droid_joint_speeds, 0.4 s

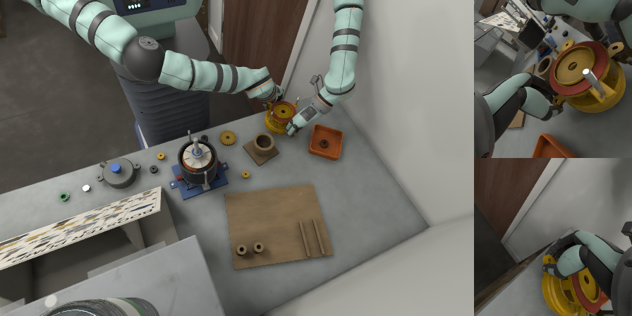R joints 93 -11 -94 53 121 -41 -22, 351 284 45, 0 0 -100, -22 98 0, 12, tips 11 27 104, 19 52 105, 5 52 105. L joints 65 77 -84 90 146 -49 -66, 476 310 46, 0 0 -100, -22 98 -1, 11, tips 12 -29 103, 20 -54 105, 5 -51 104. Torso joints 229. Base. Camera 803 -100 760, -38 25 -89, 40 91 8

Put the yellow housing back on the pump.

[0.35, 0.48, 0.04, 0.69, -0.06, 0.04, 0.46, 1.00, 0.000, 0.000, 0.000, 0.000, 0.000, 0.000, 0.000, 0.000, 0.000, 0.37, 0.04, 0.01, 0.20, -0.09, -0.23, 0.49, 1.00, 0.000, -0.004, 0.001, -0.001, 0.008, -0.002, -0.001, 0.006, -0.001, 0.000, 0.000, 0.000, 0.000]
